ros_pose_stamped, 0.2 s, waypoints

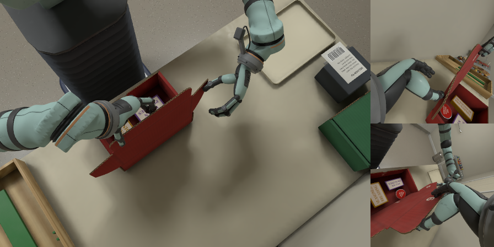R 531 -63 296, 25 0 -97, -27 96 -7, 76, tips 10 -5 104, 18 83 106, 6 84 105. L 552 127 196, -34 -85 -41, -93 37 1, 47, tips 11 -11 105, 18 -70 105, 4 -70 105. Base. Camera 747 -100 966, -23 18 -96, 59 80 1
right_pose: {position: {x: 0.5313, y: -0.0630, z: 0.2960}, orientation: {x: -0.139, y: 0.982, z: -0.020, w: 0.126}}
right_gripper: {position: 0.0756}
right_thumb: {thumb_x: 0.0104, thumb_y: -0.0049, thumb_z: 0.1040}
right_index: {index_x: 0.0176, index_y: 0.0830, index_z: 0.1056}
right_middle: {middle_x: 0.0055, middle_y: 0.0837, middle_z: 0.1052}
left_pose: {position: {x: 0.5518, y: 0.1270, z: 0.1958}, orientation: {x: 0.474, y: -0.692, z: 0.304, w: 0.452}}
left_gripper: {position: 0.0466}
left_thumb: {thumb_x: 0.0115, thumb_y: -0.0109, thumb_z: 0.1045}
left_index: {index_x: 0.0178, index_y: -0.0700, index_z: 0.1049}
left_middle: {middle_x: 0.0035, middle_y: -0.0703, middle_z: 0.1052}
base: {forward: 0.0000, left: 0.0000, turn_left: 0.000}

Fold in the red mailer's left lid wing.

right_pose: {position: {x: 0.5320, y: -0.0632, z: 0.2955}, orientation: {x: -0.138, y: 0.982, z: -0.021, w: 0.126}}
right_gripper: {position: 0.0746}
right_thumb: {thumb_x: 0.0128, thumb_y: -0.0047, thumb_z: 0.1042}
right_index: {index_x: 0.0175, index_y: 0.0830, index_z: 0.1056}
right_middle: {middle_x: 0.0034, middle_y: 0.0830, middle_z: 0.1054}
left_pose: {position: {x: 0.5316, y: 0.1107, z: 0.1951}, orientation: {x: 0.434, y: -0.690, z: 0.303, w: 0.492}}
left_gripper: {position: 0.0496}
left_thumb: {thumb_x: 0.0126, thumb_y: -0.0077, thumb_z: 0.1045}
left_middle: {middle_x: 0.0036, middle_y: -0.0701, middle_z: 0.1052}
base: {forward: 0.0002, left: 0.0000, turn_left: 0.000}
